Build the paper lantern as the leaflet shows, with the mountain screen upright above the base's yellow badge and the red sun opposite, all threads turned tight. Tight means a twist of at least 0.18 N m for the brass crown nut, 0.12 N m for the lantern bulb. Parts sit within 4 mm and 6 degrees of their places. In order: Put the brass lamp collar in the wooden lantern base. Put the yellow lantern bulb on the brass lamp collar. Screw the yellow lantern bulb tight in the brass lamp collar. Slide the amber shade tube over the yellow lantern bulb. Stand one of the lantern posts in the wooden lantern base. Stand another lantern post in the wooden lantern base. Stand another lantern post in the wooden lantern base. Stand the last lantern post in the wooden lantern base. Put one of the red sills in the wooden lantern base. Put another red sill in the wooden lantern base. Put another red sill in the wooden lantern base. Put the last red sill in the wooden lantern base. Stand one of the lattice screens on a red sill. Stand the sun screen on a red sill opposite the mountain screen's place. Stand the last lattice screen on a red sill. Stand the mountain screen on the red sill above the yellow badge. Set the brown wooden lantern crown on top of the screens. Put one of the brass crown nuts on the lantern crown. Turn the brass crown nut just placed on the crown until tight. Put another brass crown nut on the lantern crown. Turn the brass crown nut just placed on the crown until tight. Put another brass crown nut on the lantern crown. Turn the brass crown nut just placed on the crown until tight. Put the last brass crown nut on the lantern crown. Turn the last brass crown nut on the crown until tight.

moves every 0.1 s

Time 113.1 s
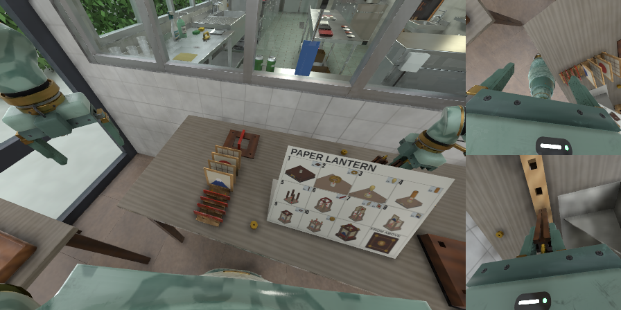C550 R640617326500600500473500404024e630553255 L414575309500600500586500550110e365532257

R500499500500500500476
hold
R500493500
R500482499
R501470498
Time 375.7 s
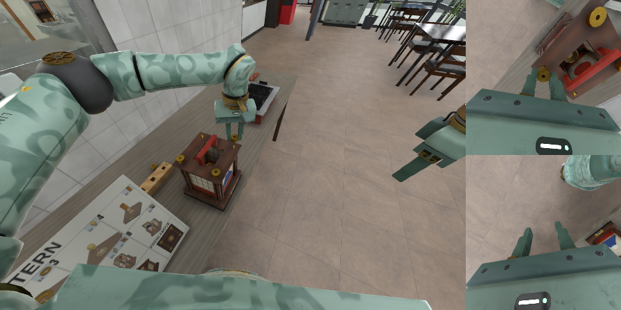C550 R596576296501600500410501456046e636548241 L500594341500600499400500490024e435534310

hold
hold
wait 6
L499500500
L498501501
L498501502
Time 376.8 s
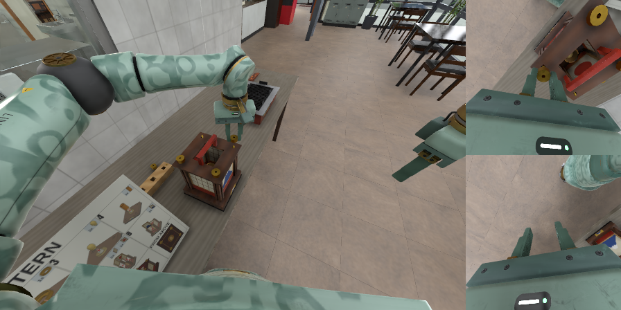C550 R596577296501600500410501456046e636548241 L499595341500600499400500491024e434534310

L499502502
L500504501
L500505500
L500505499
L500504499
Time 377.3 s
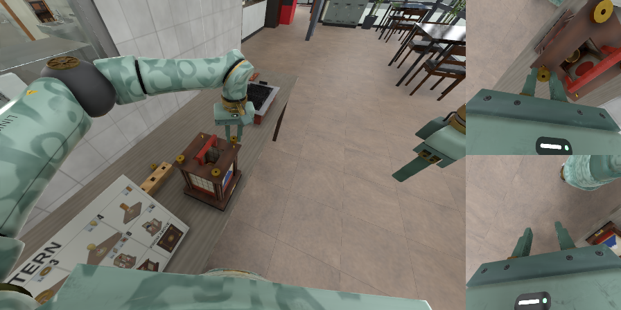C550 R596577296501600500410501456046e636548241 L499597342500600499400500491024e435535311

L499504499
L499505500
L500505500
L500505499
L500505499
